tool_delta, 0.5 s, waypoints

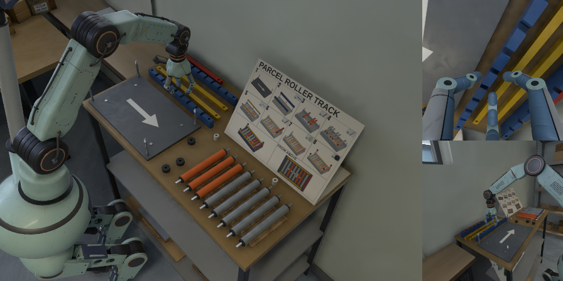R -122 1056 1206, -1 100 0, 76 1 65, 44, tips 0 -30 147, 26 15 147, -26 15 147. Base. Camera 1108, 0 75 66, 100 0 0

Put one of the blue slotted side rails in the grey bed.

R497500505500500499501t500500500i500500500m500500500 B500500500
